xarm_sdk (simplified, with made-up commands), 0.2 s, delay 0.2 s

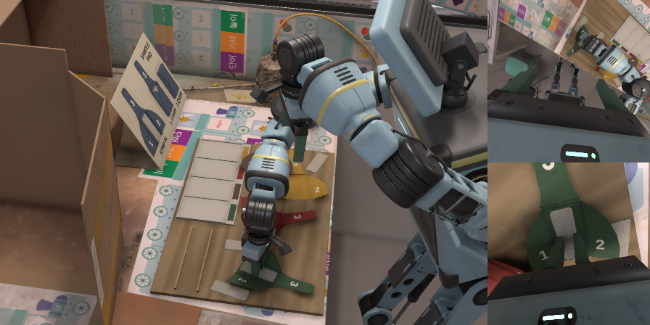R 464 -43 788, 0 1 -100, 57 82 1, 18. L 430 68 1326, 0 0 -100, 0 -100 0, 110. Base. Camera 735 1190 2251, -13 -75 -65, -99 16 3
right.set_servo_cartesian([464.1, -42.6, 788.2, 179.6, -0.4, 145.1])
right.set_gripper_position(139)
left.set_servo_cartesian([430.2, 68.3, 1326.3, 180.0, -0.1, 0.1])
left.set_gripper_position(850)
base.move(0.0, 0.0, 0.0)

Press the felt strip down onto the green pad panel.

right.set_servo_cartesian([464.9, -46.6, 802.3, 179.9, -0.5, 145.1])
left.set_servo_cartesian([433.0, 68.6, 1325.5, 180.0, 0.0, 0.2])
